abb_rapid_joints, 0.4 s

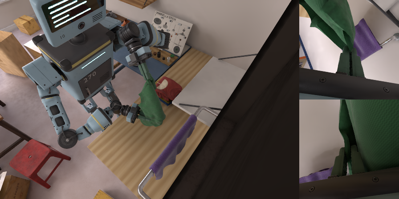R joints 63 27 -80 114 -27 -63 -100, 524 -5 993, 93 34 -14, -35 94 -1, 10. L joints 109 21 -53 110 -120 98 1, 504 27 1308, 71 -33 -62, 70 37 61, 2. Torso joints 481. Base. Camera 853 -355 1854, -39 43 -81, 78 63 -4
T_ROB_R: MoveAbsJ [63.0,27.1,-80.1,113.9,-27.4,-62.5,-100.2], vmax, fine, tool0;
T_ROB_R: g_MoveTo 10.2;
T_ROB_L: MoveAbsJ [108.9,20.5,-53.0,109.5,-120.4,97.6,0.9], vmax, fine, tool0;
T_ROB_L: g_MoveTo 2.2;
Set_torso [481.5];
Set_base [0.0,0.0,0.0];

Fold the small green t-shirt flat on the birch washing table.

T_ROB_R: g_MoveTo 5.2;
T_ROB_L: g_MoveTo 0.0;
Set_base [0.1,0.2,0.0];
